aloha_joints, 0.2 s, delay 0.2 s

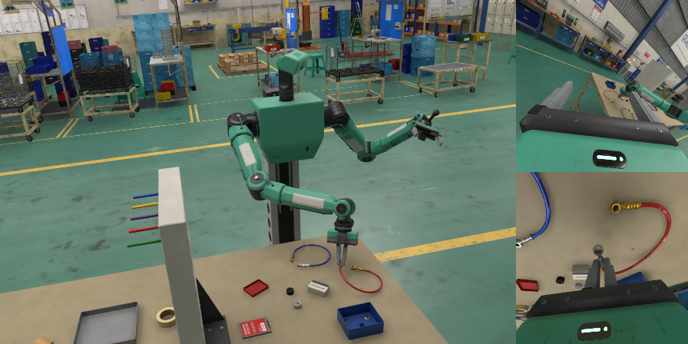R joints 67 0 -74 53 -140 84 -99, 761 4 853, 33 -18 -93, 50 87 0, 9. L joints -29 34 72 117 -64 68 -24, 354 592 1140, 91 -40 -7, -35 -86 38, 110. Torso joints 663. Base. Camera 2015 -514 1813, -91 16 -39, 20 98 -7
[-0.499, 0.598, 1.253, 2.040, -1.111, 1.186, -0.423, 1.00, 1.163, 0.002, -1.287, 0.926, -2.445, 1.467, -1.720, 0.08, 0.663, 0.000, 0.000, 0.000]

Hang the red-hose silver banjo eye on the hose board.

[-0.499, 0.598, 1.254, 2.040, -1.111, 1.186, -0.422, 1.00, 1.248, 0.011, -1.189, 0.981, -2.388, 1.708, -1.494, 0.00, 0.663, 0.000, 0.000, 0.000]
